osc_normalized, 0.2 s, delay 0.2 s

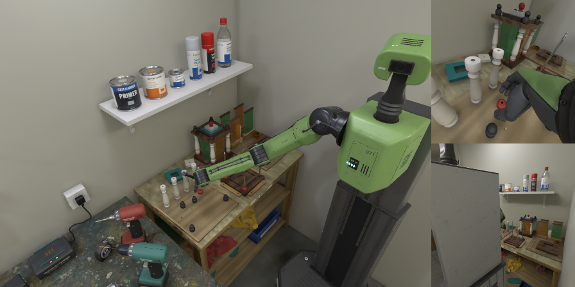R 381 -624 72, 20 -28 -94, -85 -53 -3, 42, tips 15 19 125, 24 75 125, 7 75 125, -10 40 66. Base. Camera 864 262 1067, -46 -67 -58, -80 60 -5

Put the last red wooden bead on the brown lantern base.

[0.000, 0.000, 0.000, -0.009, -0.003, -0.010, 0.13, 0.000, 0.000, 0.000, 0.000, 0.000, 0.000, 0.000, 0.000, 0.000, 0.000, 0.000, 0.000, 0.000, 0.000, 0.000]
